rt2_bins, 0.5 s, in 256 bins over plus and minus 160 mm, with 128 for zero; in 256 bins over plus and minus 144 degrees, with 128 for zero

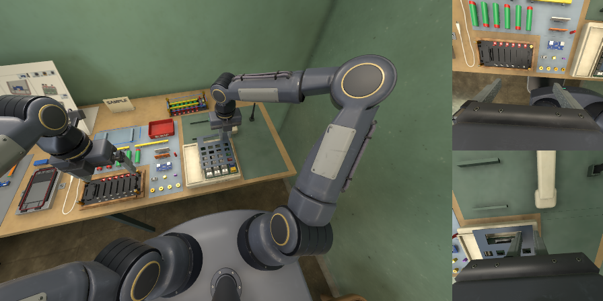R 449 -94 71, 1 0 -100, 1 -100 0, 23. L 301 265 178, 0 0 -100, 0 -100 0, 110. Base. Head -12 57. Camera 40 -14 606, 53 -11 -84, -20 -98 0

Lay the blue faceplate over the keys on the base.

0 106 123 121 128 128 128 205 128 128 128 128 128 128 0 128 128 128 128 128
